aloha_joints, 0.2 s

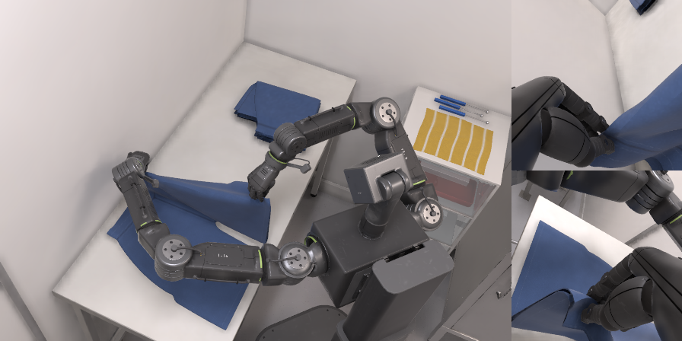R joints 124 -1 -88 94 129 -57 -15, 297 194 1079, 6 -6 -100, -29 95 -8, 0, tips 11 32 105, 18 45 106, 3 45 106, -12 39 103, -24 40 92. L joints 104 72 -101 72 118 -50 -44, 597 462 968, 24 1 -97, -81 55 -20, 1, tips 13 -30 104, 18 -44 106, 3 -43 106, -11 -38 102, -23 -40 92. Torso joints 619. Base. Camera -451 677 2268, 55 -33 -77, -42 -90 9
[1.822, 1.258, -1.769, 1.264, 2.067, -0.876, -0.776, 0.01, 0.013, -0.030, 0.104, 0.018, -0.044, 0.106, 0.003, -0.043, 0.106, -0.011, -0.038, 0.102, -0.023, -0.040, 0.092, 2.160, -0.009, -1.531, 1.636, 2.256, -0.998, -0.254, 0.00, 0.011, 0.032, 0.105, 0.018, 0.045, 0.106, 0.003, 0.045, 0.106, -0.012, 0.039, 0.103, -0.024, 0.040, 0.092, 0.619, 0.000, 0.000, 0.000]

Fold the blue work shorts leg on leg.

[1.804, 1.169, -1.768, 1.270, 2.048, -0.827, -0.728, 0.00, 0.020, -0.073, 0.074, 0.014, -0.016, 0.089, 0.004, -0.029, 0.097, -0.011, -0.038, 0.102, -0.023, -0.040, 0.092, 2.157, 0.090, -1.546, 1.705, 2.256, -1.011, -0.246, 0.00, 0.021, 0.079, 0.071, 0.015, 0.017, 0.090, 0.004, 0.031, 0.097, -0.009, 0.033, 0.099, -0.024, 0.040, 0.092, 0.619, -0.004, 0.012, 0.027]
